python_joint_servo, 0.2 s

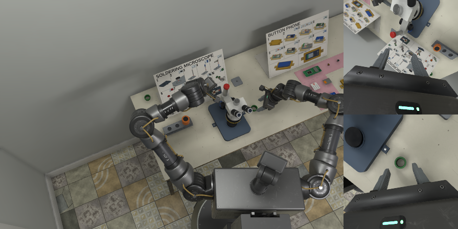R joints 107 27 -121 92 -42 17 -94, 602 -134 64, 11 39 -91, 96 -27 0, 60. L joints 141 38 -100 109 -69 25 27, 518 177 398, 43 -33 -84, -46 72 -52, 60. Torso joints 595. Base. Camera -236 277 1704, 43 6 -90, 1 -100 -6
right.servo_j([1.863, 0.465, -2.109, 1.605, -0.725, 0.297, -1.633])
right.gripper.move(0.060)
left.servo_j([2.462, 0.662, -1.739, 1.898, -1.207, 0.441, 0.476])
left.gripper.move(0.060)
torso.move(0.595)
base.move(0.000, 0.000, 0.000)

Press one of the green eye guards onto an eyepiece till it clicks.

right.servo_j([1.863, 0.464, -2.110, 1.607, -0.725, 0.294, -1.634])
left.servo_j([2.485, 0.722, -1.857, 1.755, -1.245, 0.497, 0.040])
